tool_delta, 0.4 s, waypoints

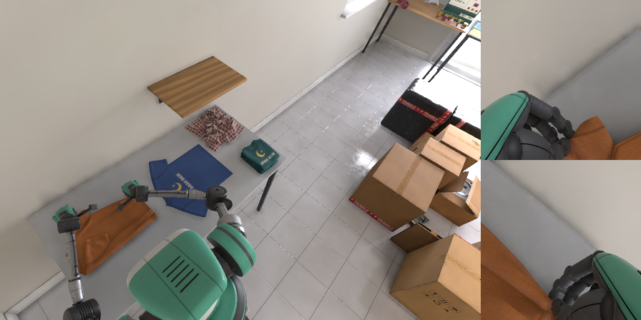R -427 1195 601, -10 99 9, -74 -13 66, 0, tips 16 48 120, 24 58 125, 4 56 125, -12 52 121, -27 54 109. L -636 1162 456, -11 99 9, 74 14 -66, 0, tips 17 -49 120, 27 -55 125, 4 -55 124, -12 -51 122, -28 -53 109. Base. Camera 1225, 9 80 59, 99 -11 0

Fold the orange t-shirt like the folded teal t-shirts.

R501495488487500500500t503520489i496483493m501493497r500500500l500500500 L499532471513500501500t502479488i492518492m500508496r500501500l500501500 B500500500
